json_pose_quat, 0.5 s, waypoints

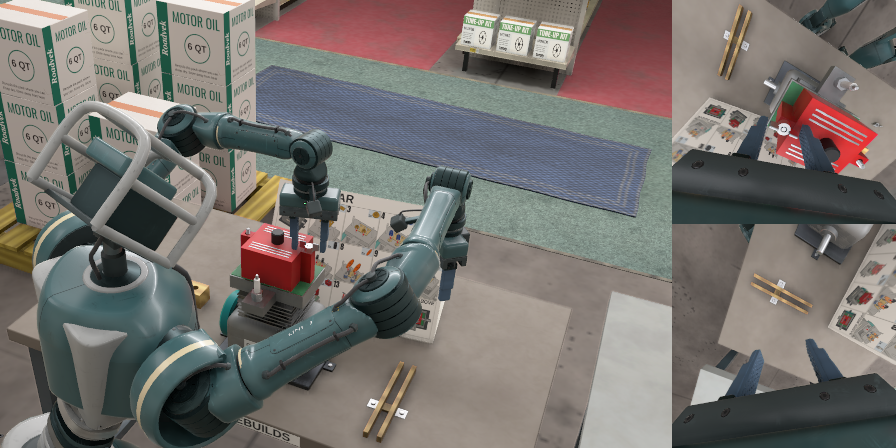R 560 -198 302, 0 0 -100, 34 94 0, 60. L 432 34 305, 1 0 -100, -72 70 -1, 45. Base. Camera -318 -991 1165, 52 66 -54, 80 -60 5
{"right": {"position": [0.560, -0.198, 0.302], "rotation": [0.001, 0.172, 0.985, -0.002], "gripper": 0.060}, "left": {"position": [0.432, 0.034, 0.305], "rotation": [0.004, -0.389, 0.921, -0.002], "gripper": 0.045}, "base": [0.000, 0.000, 0.000]}

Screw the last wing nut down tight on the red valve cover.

{"left": {"position": [0.433, 0.033, 0.305], "rotation": [-0.001, -0.802, 0.598, -0.004]}}
